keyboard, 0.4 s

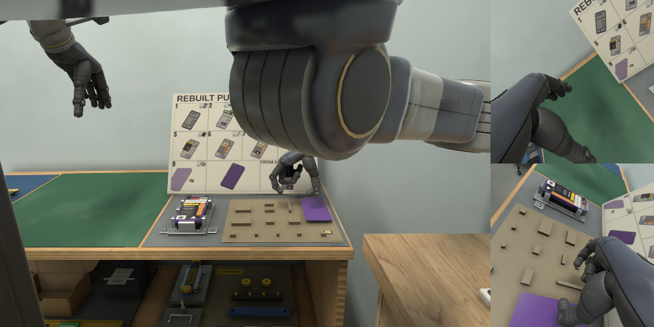R 108 314 720, -4 99 -12, -97 -1 25, 34, tips 15 13 117, 16 81 116, 6 44 74, -10 40 66, -21 39 59. L -328 91 699, 0 100 0, -5 0 -100, 96, tips 15 12 123, 21 -106 124, 4 -106 125, -13 -107 122, -28 -104 102. Base. Camera 362, -1 31 95, 100 3 0

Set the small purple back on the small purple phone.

R> d44 f13 w4 k3 q9 x2 thumb -2 -11 -7 index -2 10 -1 middle 0 0 2 ring 0 0 1 little 0 0 1
